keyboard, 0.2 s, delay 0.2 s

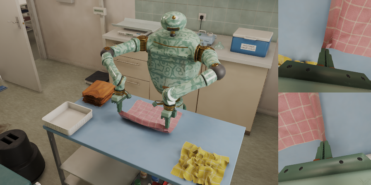R -142 921 1283, -4 100 -8, -49 -9 -87, 2. L 150 921 1117, -5 100 -8, 48 9 87, 2. Base. Camera 1001, -1 52 85, 100 2 0

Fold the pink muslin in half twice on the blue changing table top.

R> d13 r11 w25 k2 j1 L> d14 r10 w26 k2 j1
